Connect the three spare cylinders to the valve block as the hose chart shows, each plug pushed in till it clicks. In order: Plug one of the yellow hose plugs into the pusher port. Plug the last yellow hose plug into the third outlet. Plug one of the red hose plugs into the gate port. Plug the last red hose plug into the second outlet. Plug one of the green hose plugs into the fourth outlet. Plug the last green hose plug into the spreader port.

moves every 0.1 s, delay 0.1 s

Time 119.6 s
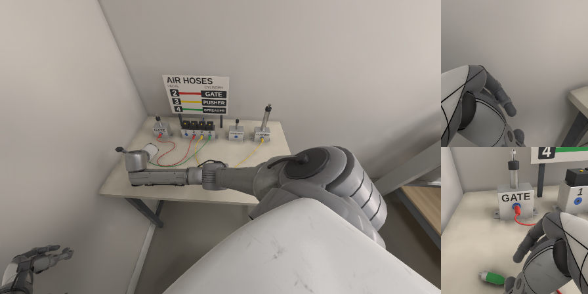C547 R395659385447581526544500590012t516531622i518571624m507547580r489544572e495621328 L374641273509582557599500485010t517468622i518430624m507453580r489456571e419635163 E459547

R493502504
R488505505500499500500
R486507506
R488509506
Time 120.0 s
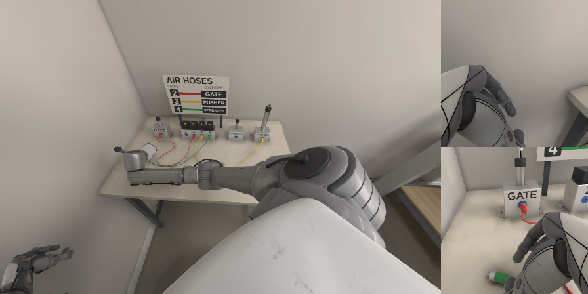C547 R390661387447581526544500590012t516531622i518571624m507547580r489544572e492619327 L374641273509582557599500485010t517468622i518430624m507453580r489456571e419635163 E459547

R491511505
R496510503
R500509501
R501506500
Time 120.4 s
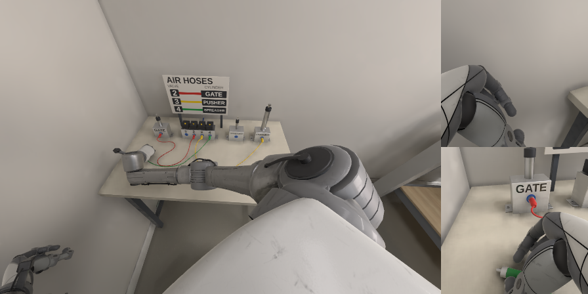C547 R387666389447581526543500590012t516531622i518571624m507547580r489544572e486615325 L374641273509582557599500485010t517468622i518430624m507453580r489456571e419635163 E459547

R501503499
hold
Rt500500501
Rt500499501
hold
Rt500500501i500499501
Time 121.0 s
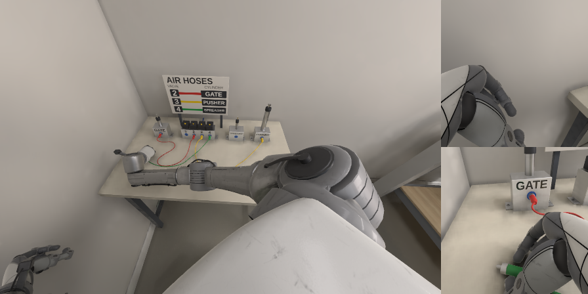C547 R386667389447581526543500590011t517532622i518571623m507547580r489544572e485615325 L374641273509582557599500485010t517468622i518430624m507453580r489456571e419635163 E459547

R502502501t500504500i500495500
hold
Rt501504500i501495500
R501502500t501504501i501496501
Ri500496501
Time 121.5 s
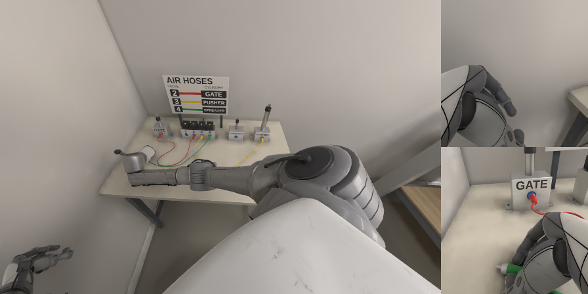C547 R386668389447581526543500590005t517535622i519565623m507547580r489544572e484615325 L374641273509582557599500485010t517468622i518430624m507453580r489456571e419635163 E459547

Rt500500501i500498500
Rt500507497i501491495m500500499r500500498
Rt501517493i503483490m500500497r500500497
Rt503524489i505477485m500500496r500500497
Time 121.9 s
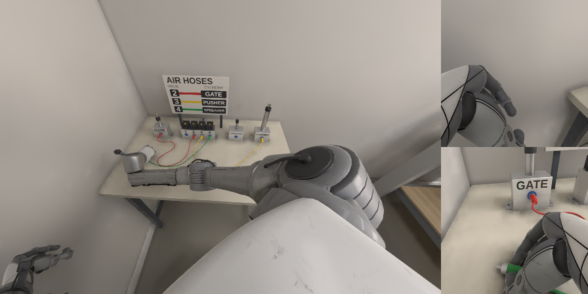C547 R386668389447581526543500590001t518537621i519562623m507547579r489544570e484615325 L374641273509582557599500485010t517468622i518430624m507453580r489456571e419635163 E459547

Rt502523490i504479487r500500497
Rt502523490i505479487m500500497r500500497
Rt502523491m500500497r500500497
R503500500t502523490m500500497r500500497
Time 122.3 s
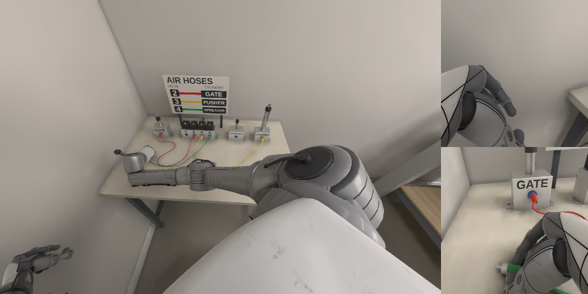C547 R386668389447581526543500590000t518538621i519562622m507547575r489544566e484615325 L374641273509582557599500485010t517468622i518430624m507453580r489456571e419635163 E459547

R502496500t502523490m500500497r500501497
R501490500t502523490m500500497r500501497
R501480500500501500500t502521492i504480489m500500497r500501497
R505473500500502500500t501515495i503485493m500500497r500501497
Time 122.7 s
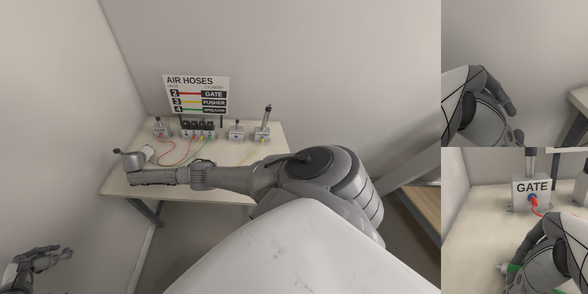C547 R386665389447581526544500590000t518539621i519562622m507547571r489545563e485615325 L374641273509582557599499485010t517468622i518430624m507453580r489456571e419635163 E459547

R514467500499505501500t500510497i502490495m500500497e511501511
R526467501499507501500t501513495i502487493m500501498r500501499
R537476503499509500500t501516494i502484491
R545487504499510500500t501518492i503482489m500502499
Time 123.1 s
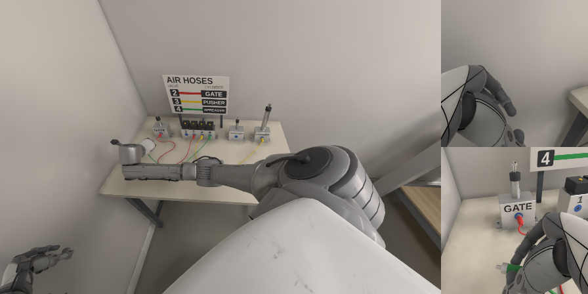C547 R394652389449581529551501586000t518539621i519562623m507547568r489546560e490617329 L374641273509582557599499485010t517468622i518430624m507453580r489456571e419635163 E459547

R547495504499511500500t502521491i504480488m500501500
R548500504498511500500t502523490i504478486e527514501
R549501503498512501500t502523490e527513500
R549501503499512501500t502523490e526512498
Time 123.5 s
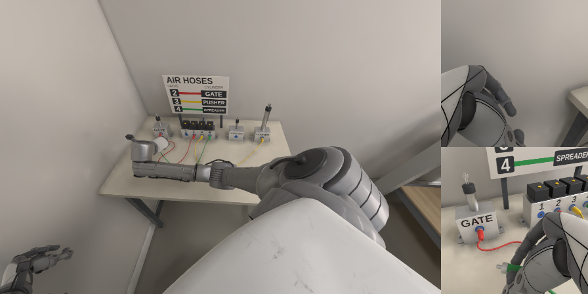C547 R411650391452581534562503579000t518539621i519562623m507549567r489546560e503624330 L374641273509582557599499485010t517468622i518430624m507453580r489456571e419635163 E459547

R549501504499513500500t502522490e524512497
R548501504498513500500t502522490e522511496
R548501504498514501500t502522490e522510495
R548501503499514501500t502522490
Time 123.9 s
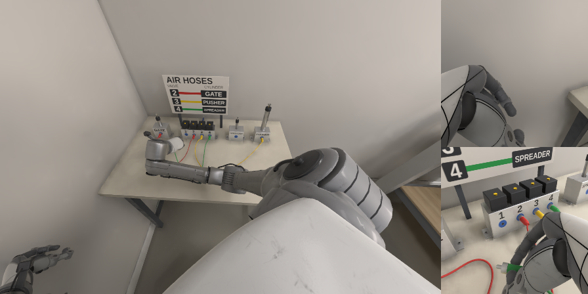C547 R434650393458581541576506564000t518539621i520562623m507549568r489546560e514629329 L374641273509582557599499485010t517468622i518430624m507453580r489456571e419635163 E459547

R549501503499514501500t502522490
R548500504499514501500t502522490e516510489
R548500504499514501500t502522490e508514478
R548501504499514500500t502522490e506514475
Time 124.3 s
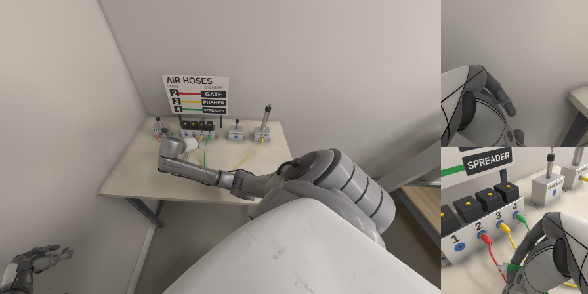C547 R455650395465581547588510547000t518539621i520562623m507549568r489546560e524634325 L374641273509582557599500485010t517468622i518430624m507453580r489456571e419635163 E459547

R548502503499514500500t502522490e510510484
R548501503499514501500t502522490e514507490
R549501504499514501500t502522490e511507487
R549501504499514501500t502522490e509506485
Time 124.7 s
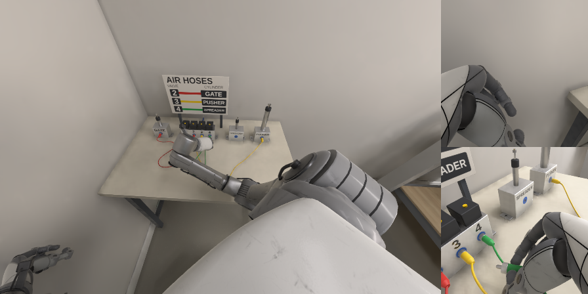C547 R473650396473581551594512532000t518539621i520562623m507549568r489546560e529639317 L374641273509582557599499485010t517468622i518430624m507453580r489456571e419635163 E459547

R548501503500513501500t502522490e512505489
R548501503500513501500t502522490e516504494
R548501504500512501500t502522490e516503495
R548501504500512501500t502522490e507504490
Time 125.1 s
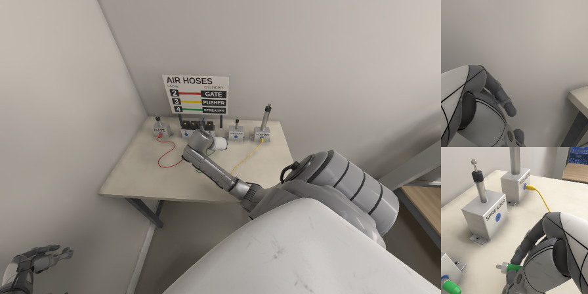C547 R497651399482581555598515511000t518539621i520562623m507549568r489546560e535641312 L374641273509582557599500485010t517468622i518430624m507453580r489456571e419635163 E459547

R547502506500511501500t502522490e506504491
R544504509500510501500t502522490e511501498
R539508515500509500500t502520491i504480488
R530512521500507500500t501518493i503482490e501498506
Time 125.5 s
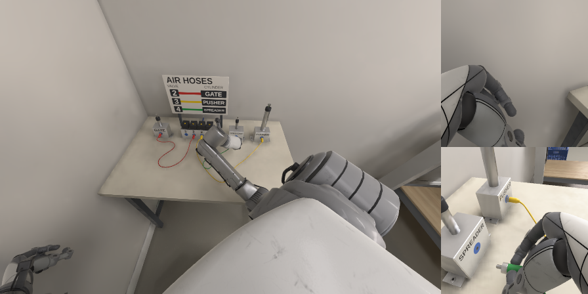C547 R516653402489581557598517495000t518539621i519562623m507549568r489546560e540643309 L374641274509582557599500485010t517468622i518430624m507453580r489456571e419635163 E459547

R517513522500505500500t501519492e489498506
R507511519500503500500t502521490i505479487
R502507513t502523489i504478486
R500504507t502523490
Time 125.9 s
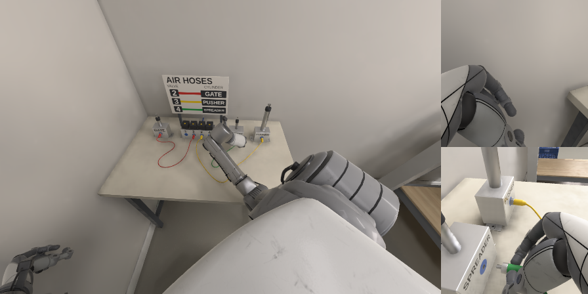C547 R523658411492582557598517489000t518539621i519562623m507549568r489546560e538642311 L373641273509582557599500485010t517468622i518430624m507453580r489456571e419635163 E459547

R500502503t501520491i504480488
Rt501515494i503485492m500500499r499501499
Rt500509497i502490496m500501499
Rt500509497
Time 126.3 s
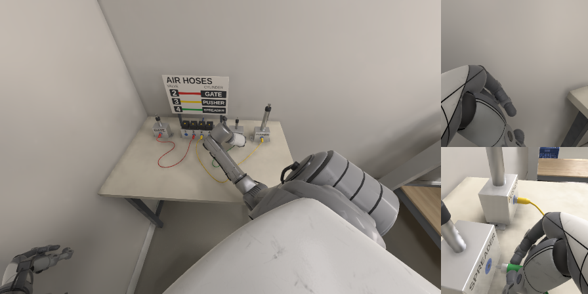C547 R523659413492581557598517489000t518539621i520562623m507549567r489546560e538641313 L373641273509582557599500485010t517468622i518430624m507453580r489456571e419635163 E459547

Rt500509497i500490495
Rt500509497m500499501r500500501
R500499499t500510497
Rt500510497
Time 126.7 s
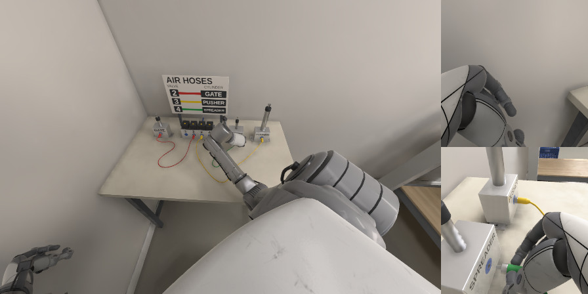C547 R523659413492581558598517489001t518538622i519562624m507549567r488547560e538641313 L373641273509582557599500485010t517468622i518430624m507453580r489456571e419635163 E459547

Rt500510496
Rt500510496
Rt500510496
Rt500510497
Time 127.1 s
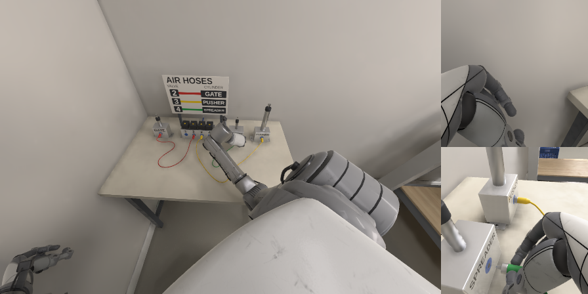C547 R523659413492581558598517489001t518538622i519562624m507548568r488547560e538641313 L373641273509582557599500485010t517468622i518430624m507453580r489456571e419635163 E459547

R500499501499501500500t500510497
R500498503497502500500t500510497
R500498504t500510496
R501499504499501500500t500510496
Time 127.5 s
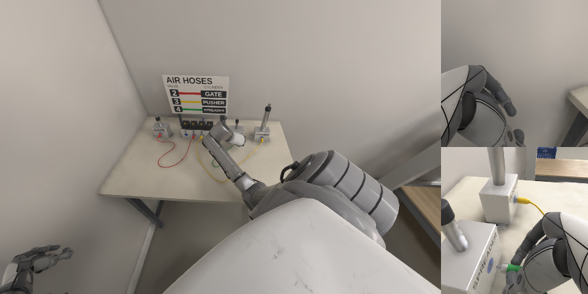C547 R523659414493583556598517487001t518538622i519562624m507548568r488547560e536640314 L373641273509582557599500485010t517468622i518430624m507453580r489456571e419635163 E459547

R501499504t500510496
R501499504t500510497
R501499504t500510497
R501499504t500510497
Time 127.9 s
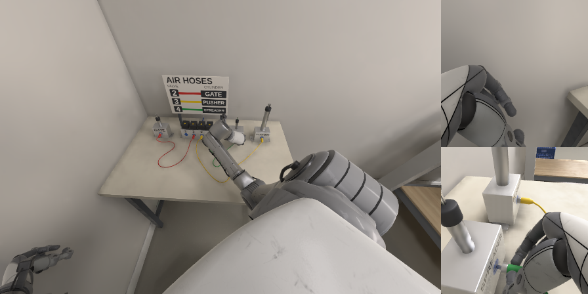C547 R523659416494583555598517486001t518538622i519562624m507548568r488547560e535640316 L374641273509582557599500485010t517468622i518430624m507453580r489456571e419635163 E459547

R501499504t500511496i502489494
R501499505t500514495i503486493
R501499506t500516493i503484491
R501500507t501518492i504482489
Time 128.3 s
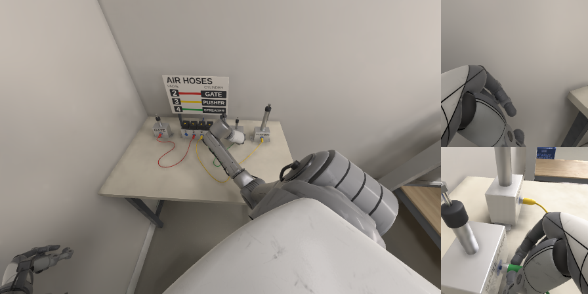C547 R523659417494583555598516486001t518539621i519562623m507548568r488547560e535639318 L374641274509582557599500485010t517468622i518430624m507453580r489456571e419635163 E459547

R501500508t501521491i504480488
R502500510t502523490i505478487
R502500510t501523490
Rt501523490
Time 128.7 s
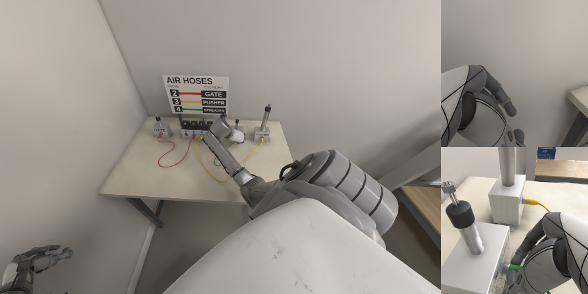C547 R523659420494583555598516486000t518538621i519562622m507548568r488547560e535638320 L373641274509582557599500485010t517468622i518430624m507453580r489456571e419635164 E459547

R501499505t502523490
R501499505500500501500t502523490
Rt502523490
Rt502523490
R501499504t502523490
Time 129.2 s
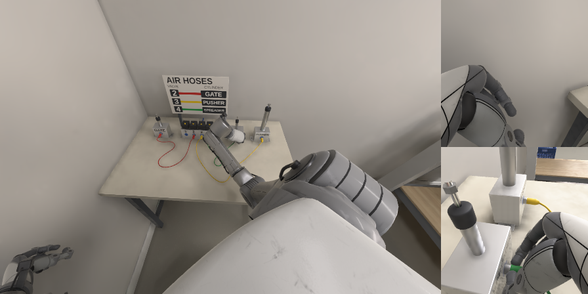C547 R523659420493583555598517486000t518538621i519562622m507548568r488547560e535638320 L373641274509582557599500485010t517468622i518430624m507453580r489456571e418635164 E459547

R501499502t502523490
R501499500t502523490
R501499499t502523489
R500499498t502523489
Rt502523489
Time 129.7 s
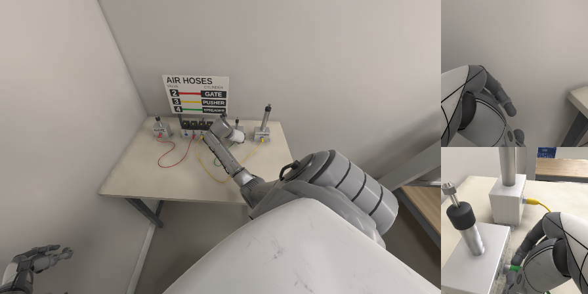C547 R523659419493583555598517486000t518538622i519561622m507548568r488547560e535638319 L373641273509582557599500485010t517468622i518430624m507453580r489456571e418635163 E459547

Rt502521490i504480488
Rt501516493i503485492m500501499r500500499
Rt501510496i502490495
Rt501510497i502491496
Rt500507498i501493497
Rt500503499i500497499
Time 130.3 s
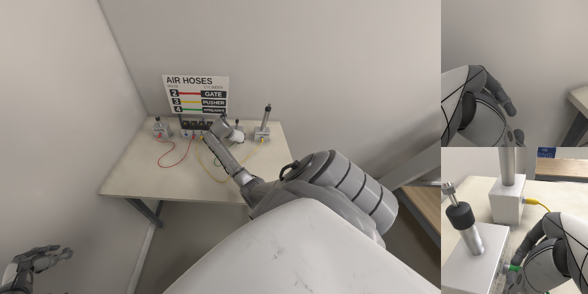C547 R523659418493583555598517486001t518538622i519562623m507549567r488547559e535639318 L373641273509582557599500485010t517468622i518430624m507453580r489456571e419635163 E459547

Rt500500499i499500500
Rt500499500
Ri500500499
Rt500499500i500500499
Rt500497499i500502499
Rt499495500i500504500
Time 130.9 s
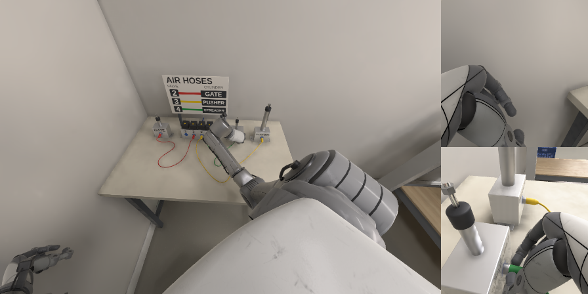C547 R523659418493583555598517486004t517537622i519564623m507549567r488547559e535639318 L373641273509582557599500485010t517468622i518430624m507453580r489456571e419635163 E459547

Rt500497500i500504500
Rm500499503r500499503
Rm500498507r501497506
R501496499t500499501m500498509r501497508
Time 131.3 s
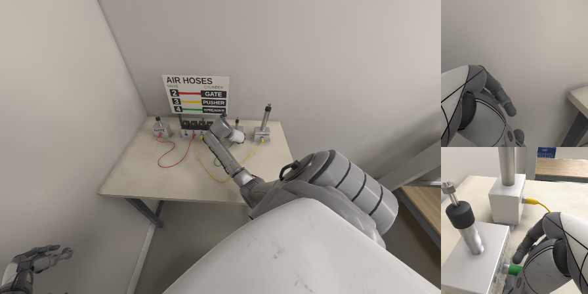C547 R523659418493583555598517486010t517533622i519568623m507549567r488547560e535639318 L374641273509582557599500485010t517468622i518430624m507453580r489456571e419635163 E459547

R501492498i499501501m500499508r501498507
R501486496m499500506r500499505
R500482492r500500503e494500498
R499480486m500500502r500500502e489502493
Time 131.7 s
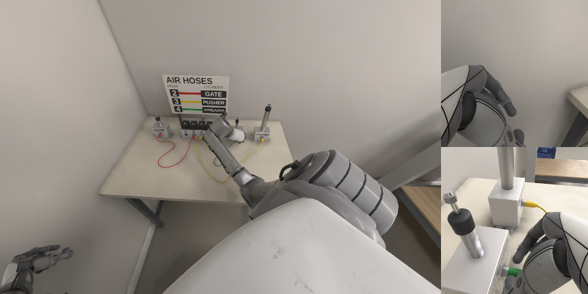C547 R523656418493583555598517486010t517532623i518569624m507547578r489543569e535638319 L374641273509582557599500485010t517468622i518430624m507453580r489456571e419635163 E459547

R499480481e490504490
R499481477m500500501r500500501
R500484477
R500489482
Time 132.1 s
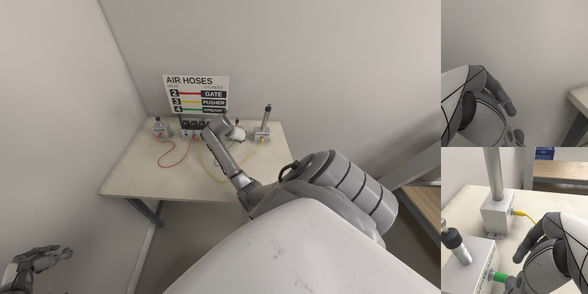C547 R522647410493583555598517487010t517532623i518570624m507547579r489543571e531640315 L374641273509582557599500485010t517468622i518430624m507453580r489456571e419635163 E459547

R500494489
R500497495
hold
hold
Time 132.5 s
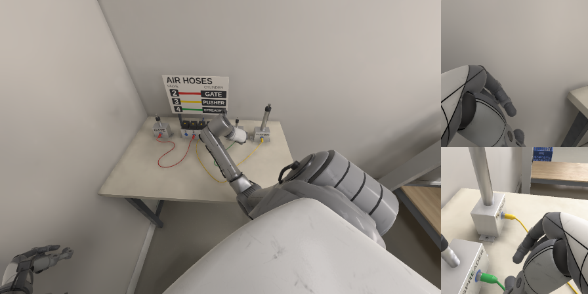C547 R522644405493583555598517486010t517532623i518570624m507547580r489544571e531641312 L373641273509582557599500485010t517468622i518430624m507453580r489456571e419635163 E459547

R500494496t500499500i500501500
R500490492t499495500i499504500
R500492494t499492500i499508500
Rt498490500i499510500
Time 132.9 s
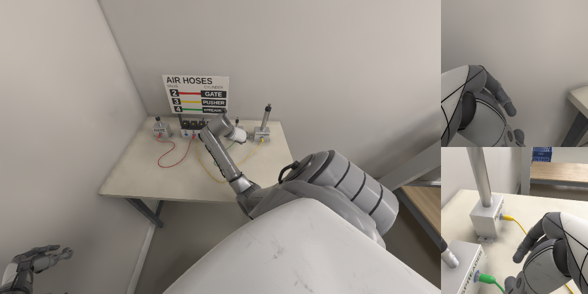C547 R522643404493583555598517486011t517532623i518570624m507547580r489544571e531641312 L373641273509582557599500485010t517468622i518430624m507453580r489456571e419635163 E459547

Rt498491500i499509500
R501500499
hold
hold
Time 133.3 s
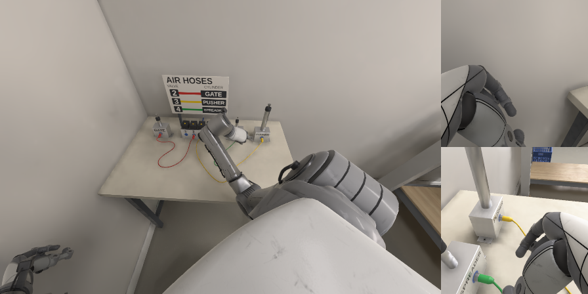C547 R522642403493583555598517486029t515520623i516582624m507547580r489544571e531641312 L374641273509582557599500485010t517468622i518430624m507453580r489456571e419635163 E459547

R499499500500498500500
R493498503501488500500e513501499
R480495505503470498500e529503495
R462494500505450496500e544505490
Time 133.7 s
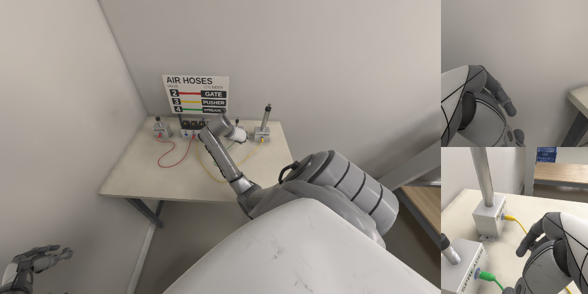C547 R520642403489583555598517494030t514519623i516583624m507547580r489544571e533641311 L374641273509582557599500485010t517468622i518430624m507453580r489456571e419635163 E459547

R443495483505435495500e556504485
R430497456506427494500e563500481
R428500431507426495500e564496478
R439502417506434498500e558493478
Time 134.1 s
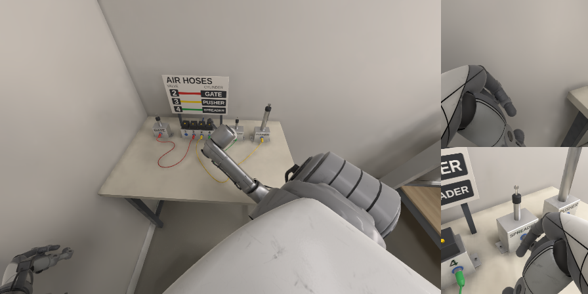C547 R496640395455583534568507573030t514519623i516583624m507547580r489544571e554642306 L373641273509582557599500485010t517468622i518430624m507453580r489456571e418635163 E459547

R458502423504450501500
R477500448501469503500
R492500477500486503500
R499499494499495502500
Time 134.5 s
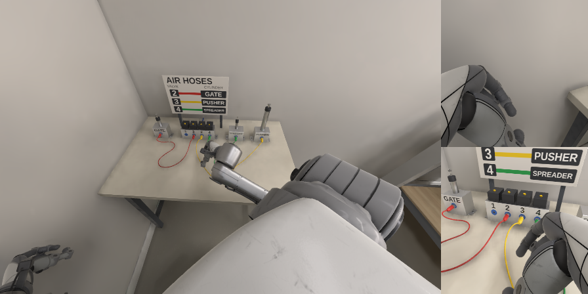C547 R476641366444583504505499600030t514519623i516583624m507547580r489544571e572640299 L373641274509582557599500485010t517468622i518430624m507453580r489456571e418635163 E459547

R500499499
hold
hold
hold
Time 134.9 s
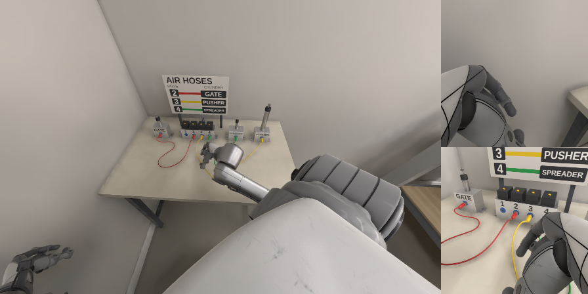C547 R475641363443582499498500600030t514519623i516583624m507547580r489544571e574639299 L373641274509582557599500485010t517468622i518430624m507453580r489456571e418635163 E459547

hold
hold
hold
hold
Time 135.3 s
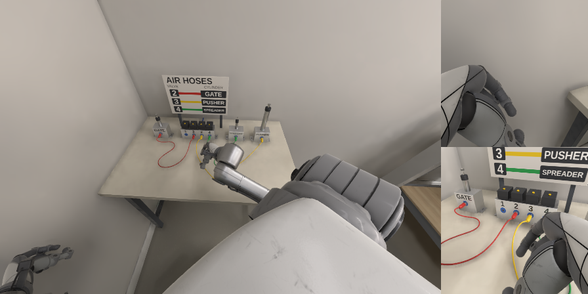C547 R475641363443582498498500600030t514519623i516583624m507547580r489544571e574639299 L373641274509582557599500485010t517468622i518430624m507453580r489456571e418635163 E459547

hold
hold
hold
hold
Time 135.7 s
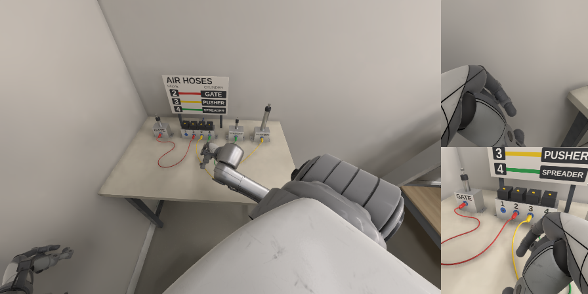C547 R475641363443582498498500600030t514519623i516583624m507547580r489544571e574639299 L373641274509582557599500485010t517468622i518430624m507453580r489456571e418635163 E459547

done
